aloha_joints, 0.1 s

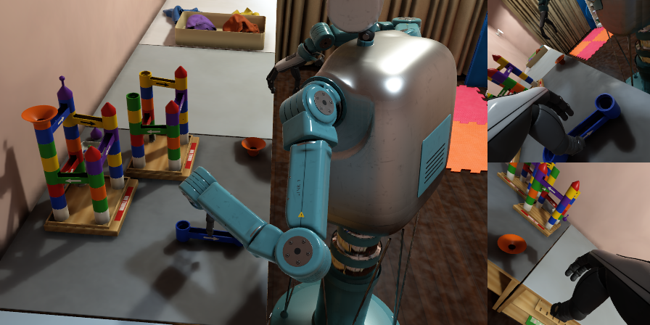R joints 69 73 -69 127 62 -55 28, 460 -251 899, 0 0 -100, 87 50 0, 57, tips 15 11 124, 21 82 126, 4 83 126. L joints -36 39 34 133 79 -73 -51, 263 338 802, 0 0 -100, -57 82 0, 44, tips 15 -17 124, 21 -76 126, 4 -77 125. Torso joints 256. Base. Camera -381 1066 1663, 50 -66 -57, -78 -63 4
[-0.630, 0.683, 0.600, 2.329, 1.379, -1.270, -0.891, 0.46, 0.015, -0.017, 0.124, 0.021, -0.076, 0.126, 0.004, -0.077, 0.125, 1.209, 1.268, -1.197, 2.216, 1.075, -0.965, 0.495, 0.59, 0.015, 0.011, 0.124, 0.021, 0.082, 0.126, 0.004, 0.083, 0.126, 0.256, 0.000, 0.000, 0.000]

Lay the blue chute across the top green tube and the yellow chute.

[-0.623, 0.671, 0.558, 2.294, 1.355, -1.244, -0.924, 0.37, 0.015, -0.022, 0.124, 0.021, -0.070, 0.126, 0.004, -0.072, 0.125, 1.208, 1.268, -1.197, 2.216, 1.075, -0.965, 0.495, 0.60, 0.015, 0.010, 0.124, 0.021, 0.082, 0.126, 0.004, 0.083, 0.126, 0.256, 0.000, 0.000, 0.000]
